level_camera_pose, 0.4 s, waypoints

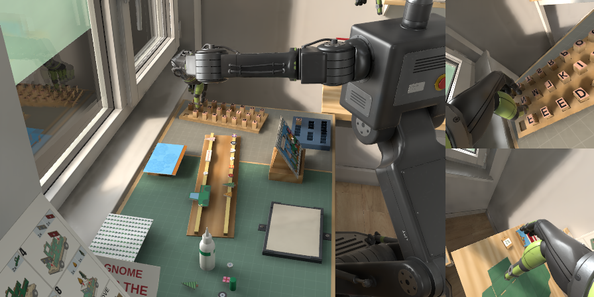R 517 489 1667, 0 100 0, -39 0 92, 96, tips 15 -12 123, 21 106 124, 4 106 125, -13 107 122, -28 104 102. L -75 807 1544, -1 100 0, -33 0 -94, 16, tips 15 -25 124, 15 -68 125, 7 -44 74, -10 -40 66, -21 -39 60. Base. Camera 853, 0 55 84, 100 -1 0
R629622667500600500461500592096t500500500i500500500m500500500r500500500l500500500 L481702636499600500467500406016t500500500i500500500m500500500r500500500l500500500 B500500500

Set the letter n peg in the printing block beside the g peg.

L481705636499600500467500406005t500492500i501509500
